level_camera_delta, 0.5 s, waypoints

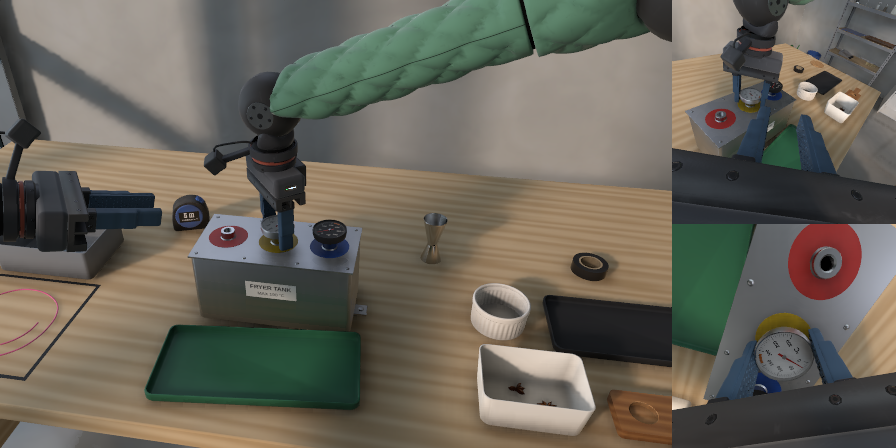R -85 491 728, 0 100 0, -49 0 87, 52. L -225 360 580, 86 26 44, 46 -1 -89, 30. Camera 637, 1 55 84, 100 -1 0

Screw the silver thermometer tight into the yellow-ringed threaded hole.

R501498501500501500515 L500500500500500500500
